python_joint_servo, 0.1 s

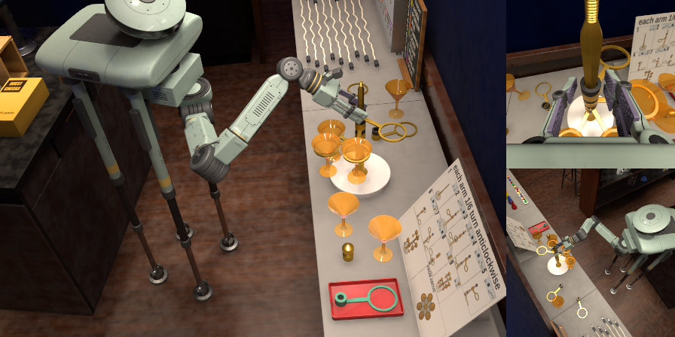R joints 59 98 -53 110 -108 81 43, 811 -9 1145, 82 13 -55, 15 -99 0, 46. Torso joints 595. Base. Camera 1136 -1261 2209, -36 62 -70, 91 39 -12
arm.servo_j([1.026, 1.712, -0.922, 1.924, -1.891, 1.414, 0.756])
arm.gripper.move(0.046)
torso.move(0.595)
base.move(0.000, 0.000, 0.000)

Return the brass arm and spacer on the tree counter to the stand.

arm.gripper.move(0.049)
